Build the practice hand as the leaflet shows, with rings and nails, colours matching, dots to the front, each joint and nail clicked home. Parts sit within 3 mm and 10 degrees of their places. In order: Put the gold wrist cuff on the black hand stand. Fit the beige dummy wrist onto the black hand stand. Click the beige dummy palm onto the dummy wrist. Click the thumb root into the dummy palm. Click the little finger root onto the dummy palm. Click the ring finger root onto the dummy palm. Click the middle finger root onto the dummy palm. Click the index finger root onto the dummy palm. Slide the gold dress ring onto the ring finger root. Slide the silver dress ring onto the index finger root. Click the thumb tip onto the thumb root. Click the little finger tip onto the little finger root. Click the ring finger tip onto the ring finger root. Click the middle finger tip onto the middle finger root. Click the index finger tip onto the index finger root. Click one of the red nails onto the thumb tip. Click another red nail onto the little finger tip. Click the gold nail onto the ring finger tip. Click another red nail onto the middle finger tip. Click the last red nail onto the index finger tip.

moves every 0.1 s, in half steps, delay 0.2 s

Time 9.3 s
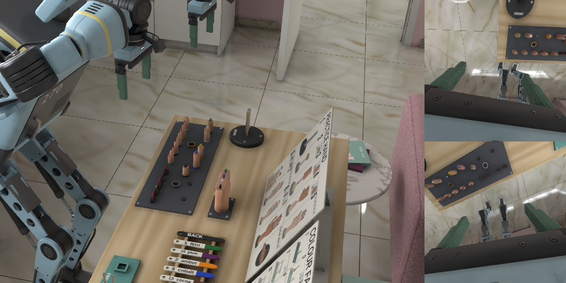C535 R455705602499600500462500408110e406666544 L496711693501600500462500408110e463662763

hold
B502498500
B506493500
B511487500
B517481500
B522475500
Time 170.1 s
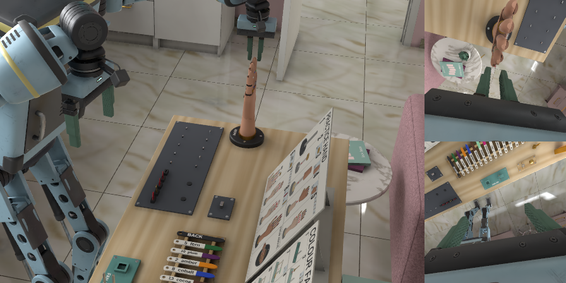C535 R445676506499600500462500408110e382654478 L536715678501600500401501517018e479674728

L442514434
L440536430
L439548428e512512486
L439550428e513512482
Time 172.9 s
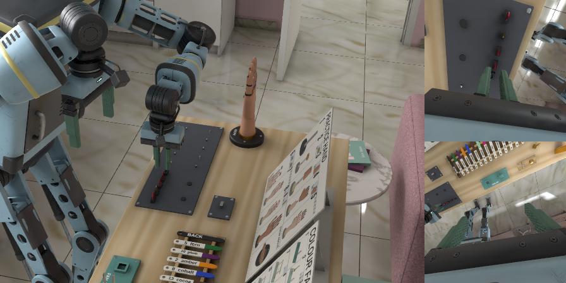C535 R445676506499600500462500408110e382654478 L472770603500600500402500520018e491707677

L500510500
hold
hold
L500500500500500500482
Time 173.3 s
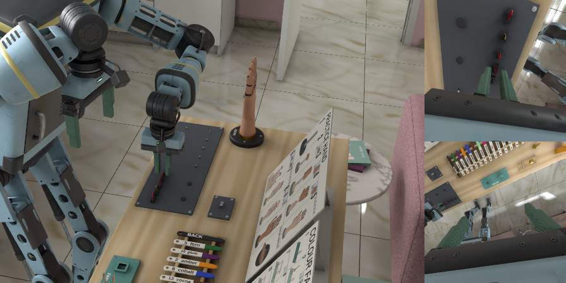C535 R445676506499600500462500408110e382654478 L472773603500600500402500519018e491708677

hold
hold
hold
hold
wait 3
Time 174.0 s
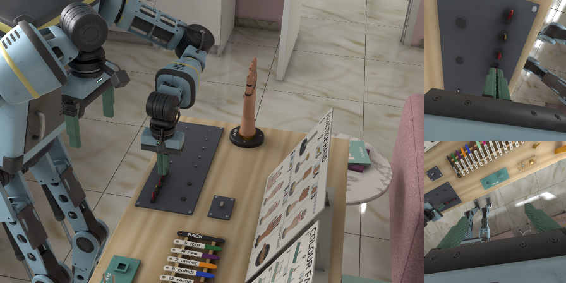C535 R445676506499600500462500408110e382654478 L472773603500600500402500519001e491708677

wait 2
L500488500
L501472501
L515456513
L532448527
L547440540
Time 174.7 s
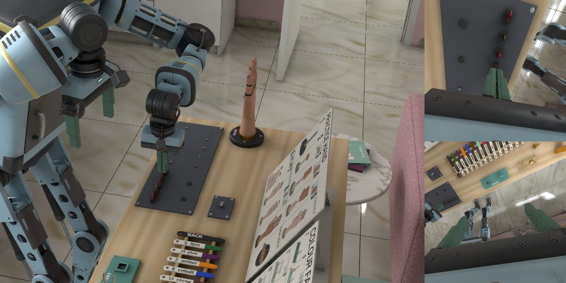C535 R445676506499600500462500408110e382654478 L473769603500600500402500520001e492706678

L557438550
L560438553
L563436553
L561436552
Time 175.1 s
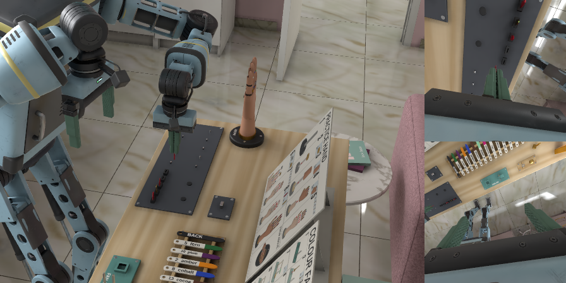C535 R445676506499600500462500408110e382654478 L484755613500600500402500519001e493697691

L563436553e496452554
L564436555
L563438553
L560438553
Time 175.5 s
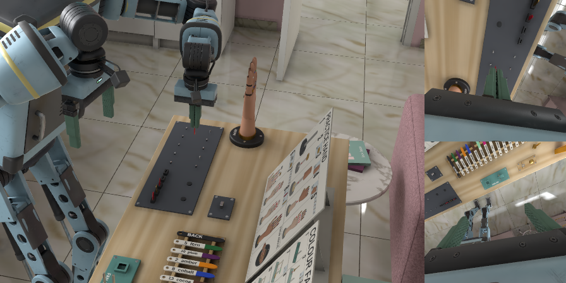C535 R445676506499600500462500408110e382655478 L497741624500600500402500519001e492687703

L563436553
L563436553
L561438552
L563438553
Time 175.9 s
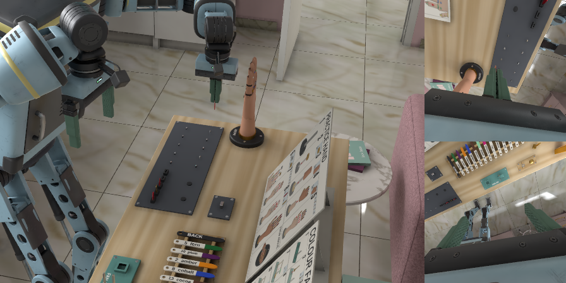C535 R445676506499600500462500408110e382655478 L511727636500600500402500519001e490680711

L561436552
L557440550e496470510
L552450545e497472506
L536478532
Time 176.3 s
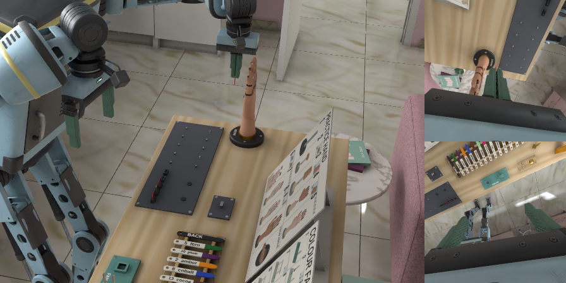C535 R445676506499600500462500408110e382655478 L525713648500600500402500519001e488674714

L522504517
L508522506
L501524501
L500516500
